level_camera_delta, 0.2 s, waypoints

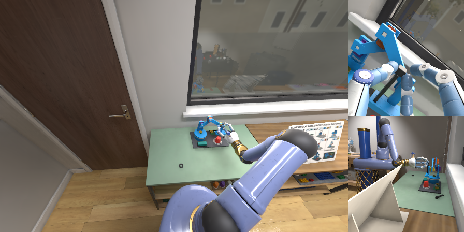R 350 615 581, -26 -1 97, 96 -12 26, 14, tips 0 -23 150, 14 8 147, -4 4 144. Base. Camera 1623, 0 66 75, 100 0 0

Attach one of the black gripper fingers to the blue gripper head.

R500505499500500500486t500505498m502494497 B500500500
